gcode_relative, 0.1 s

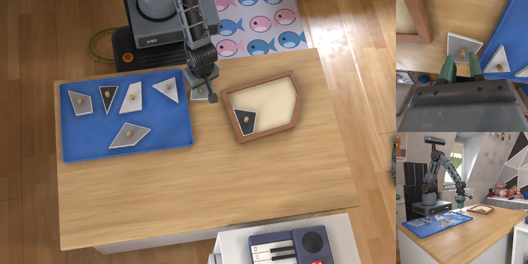R 407 71 52, 0 0 -100, 32 -95 0, 29. Camera 1092 -88 1420, -36 8 -93, 20 98 1

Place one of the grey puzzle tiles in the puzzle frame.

G91 G1 X0.4 Y0.0 Z-6.9
